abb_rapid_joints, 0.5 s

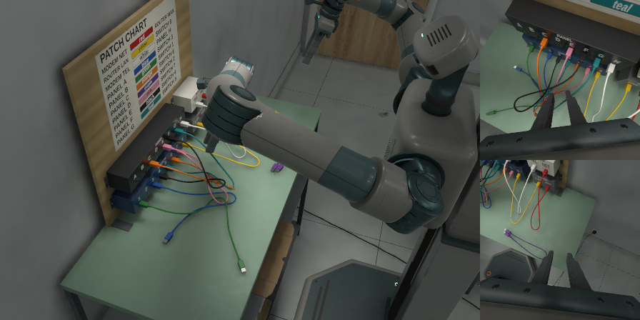R joints 100 83 -69 127 -79 98 -150, 454 -437 269, 30 9 -95, 26 -97 -1, 34. L joints 116 12 -113 99 -85 78 -66, 632 33 180, 28 17 -94, 52 -85 0, 29. Torso joints 632. Base. Camera 211 977 1054, 24 -70 -67, -94 -34 2
T_ROB_R: MoveAbsJ [99.7,83.3,-68.8,126.7,-79.0,98.0,-149.7], vmax, fine, tool0;
T_ROB_R: g_MoveTo 33.8;
T_ROB_L: MoveAbsJ [116.0,12.3,-112.6,99.1,-84.9,77.9,-65.5], vmax, fine, tool0;
T_ROB_L: g_MoveTo 28.8;
Set_torso [632.4];
Set_base [0.0,0.0,0.0];

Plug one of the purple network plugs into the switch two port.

T_ROB_R: MoveAbsJ [99.8,83.3,-68.7,126.7,-79.0,98.3,-149.5], vmax, fine, tool0;
T_ROB_L: MoveAbsJ [114.6,-2.7,-110.7,96.7,-73.4,80.2,-25.3], vmax, fine, tool0;
T_ROB_L: g_MoveTo 31.8;
Set_base [0.2,0.1,0.0];
